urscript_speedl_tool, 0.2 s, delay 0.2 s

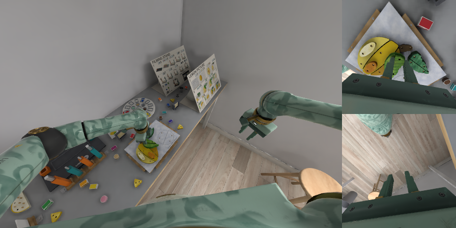R 353 475 273, 1 100 0, -49 1 87, 32. L -149 613 314, 0 100 -1, 7 1 100, 25. Base. Head -8 50. Camera 668, 0 77 64, 100 0 0

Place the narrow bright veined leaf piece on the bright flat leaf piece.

speedl(in_tool([0.000, 0.000, 0.000, 0.00, 0.00, 0.00]), a=5) # right
rq_move(182) # right
speedl(in_tool([0.000, 0.002, -0.004, 0.00, 0.00, 0.00]), a=5) # left
rq_move(227) # left
set_base([0.000, 0.000, 0.00])
set_head([0.00, 0.00])
